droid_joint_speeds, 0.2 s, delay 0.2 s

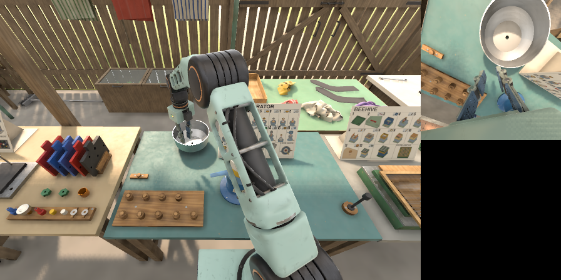R joints -24 50 1 72 -1 59 -21, 582 254 173, -1 -1 -100, 72 -69 0, 29. Torso joints 422. Base. Camera 0 135 766, 69 0 -73, 0 -100 0

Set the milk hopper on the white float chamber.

[-0.07, 0.38, 0.01, -0.61, -0.02, 0.21, 0.02, 0.79, 0.000, 0.000, 0.000, 0.00]
